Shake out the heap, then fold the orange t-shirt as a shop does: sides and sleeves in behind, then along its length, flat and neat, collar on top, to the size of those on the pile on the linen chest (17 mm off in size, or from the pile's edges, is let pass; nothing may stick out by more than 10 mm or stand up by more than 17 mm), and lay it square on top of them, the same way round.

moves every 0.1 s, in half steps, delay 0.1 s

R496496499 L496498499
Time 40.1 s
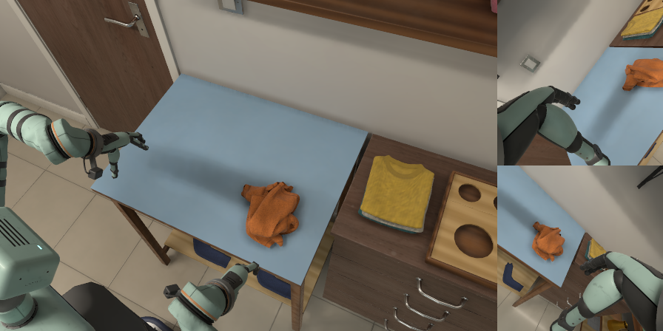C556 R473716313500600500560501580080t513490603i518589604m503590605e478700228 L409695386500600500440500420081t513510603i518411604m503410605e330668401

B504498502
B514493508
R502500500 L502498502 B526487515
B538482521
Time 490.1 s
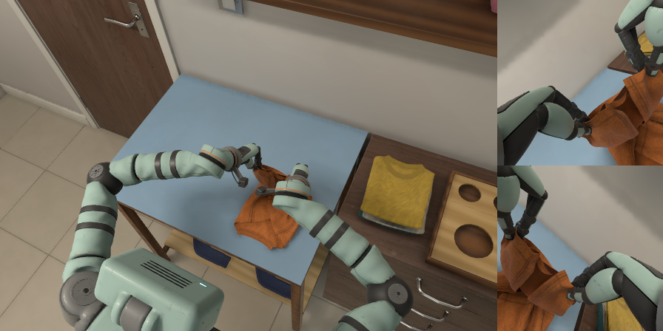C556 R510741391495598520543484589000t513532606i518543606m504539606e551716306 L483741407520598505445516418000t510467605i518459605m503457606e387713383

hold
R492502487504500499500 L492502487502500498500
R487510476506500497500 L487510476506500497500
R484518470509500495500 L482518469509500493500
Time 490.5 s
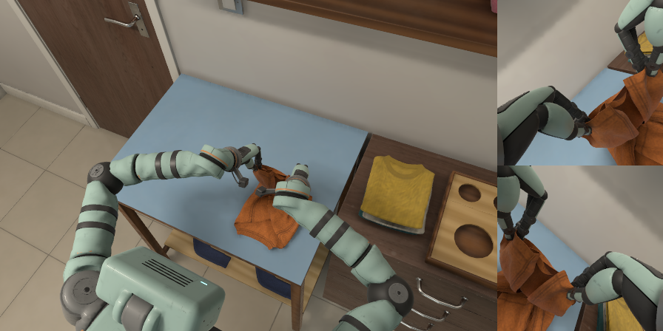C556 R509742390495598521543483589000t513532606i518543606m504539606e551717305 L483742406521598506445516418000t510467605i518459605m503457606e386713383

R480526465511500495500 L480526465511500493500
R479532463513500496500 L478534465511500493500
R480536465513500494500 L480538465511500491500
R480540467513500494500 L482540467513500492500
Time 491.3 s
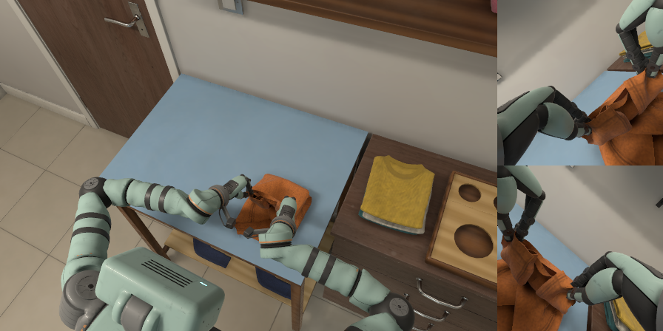C556 R502758378503592539540463584000t513532606i518543606m504539606e554731299 L475757394532592523449537422000t510468605i518459605m503458606e376727380

R490546483511500495500e495534489 L490546483511500493500e490540487
R494538487510500497500e497524490 L494538485509500493500e493530489
R495528491506500497500 L497528490507500495500
R497514494 L499514496
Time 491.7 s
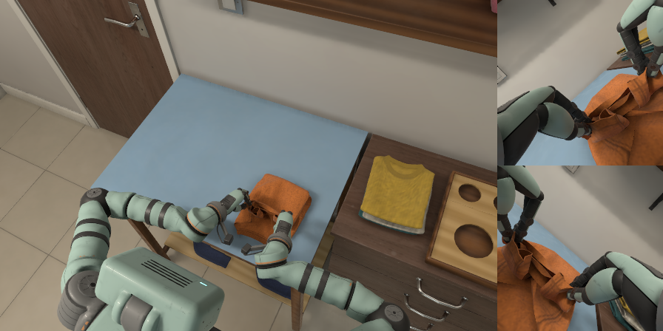C556 R500768375507588547539454580000t513532606i518543606m504539606e552740296 L473768390537588530451546426000t510468605i518459605m503458606e373737377

R499502496502500498500 L498502498
R500498498
hold
hold
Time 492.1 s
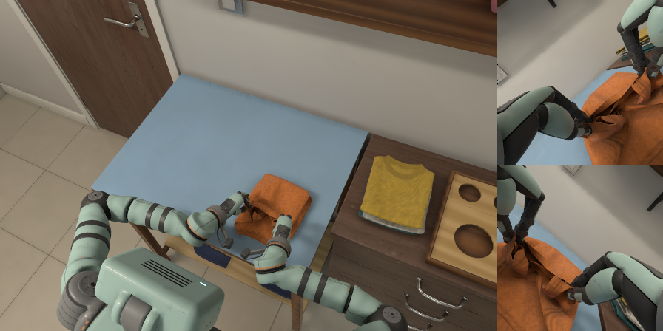C556 R500770374508587548538453579000t513532606i518543606m504539606e552741296 L473770390537587531451547426000t510468605i518459605m503458606e372738377

R499498496 L499500496
R497502492500500502500 L497502494
R495504489 L495504491500498498500
R495506489 L493506489
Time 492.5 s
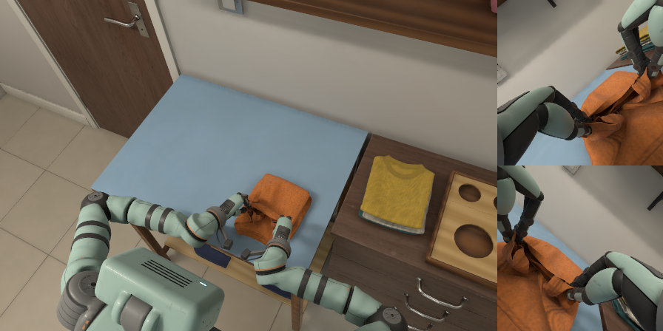C556 R500771373507587548539453580000t513532606i518543606m504539606e552741296 L473771389538587531451547426000t510468605i518459605m503458606e372738377

R495508489502500502500 L493508489
R495510489 L495510489
R495510489 L495510491
R495510491 L495510491
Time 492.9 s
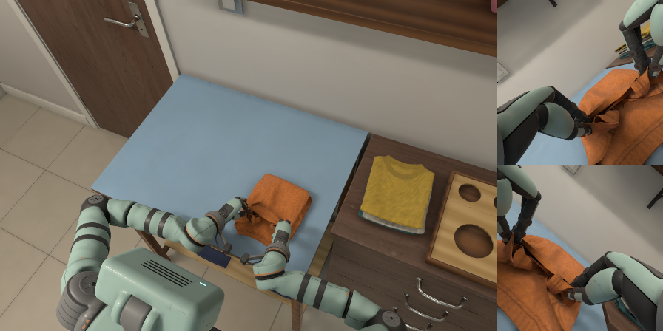C556 R499773371506587549539453579000t513532606i518543606m504539606e552744294 L472773387538587531452547426000t510468605i518459605m503458606e371741376

R497510494 L497508492
R497506494 L499506494
R499502496
L498500498
